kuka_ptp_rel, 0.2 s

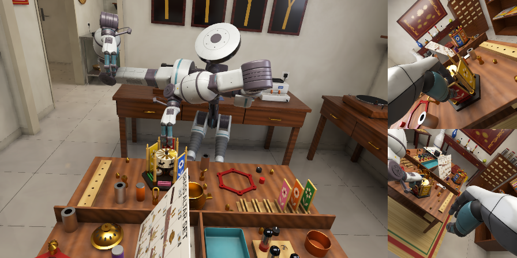R joints 8 80 83 125 108 -102 13, 422 -477 1154, 0 0 -100, 94 34 0, 24, tips 21 35 153, 30 80 155, 6 81 154. L joints 149 4 -106 127 65 -102 132, 555 -140 885, 21 9 -97, -96 -19 -22, 2, tips 20 -48 154, 31 -70 154, 5 -69 153. Torso joints 270. Base. Camera 1547 155 1475, -88 -15 -44, -21 97 8

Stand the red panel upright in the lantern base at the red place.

R: PTP_REL {A1 0.03, A2 0.17, A3 0.04, A4 -0.08, A5 0.05, A6 -0.01, A7 0.08}
L: PTP_REL {A1 -0.19, A2 1.44, A3 0.66, A4 -1.15, A5 1.80, A6 2.04, A7 -2.51}
L: GRIP(0.0)
SET_torso({t1 -1.1})
